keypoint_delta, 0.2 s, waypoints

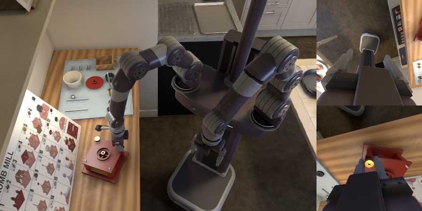R -181 1181 691, 0 100 0, 2 0 -100, 31. L 186 956 518, 0 100 0, -85 0 53, 94. Base. Camera 1292, 0 78 62, 100 0 0

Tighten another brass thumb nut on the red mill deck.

R500500500500500500500500500 L500500500 B500500500
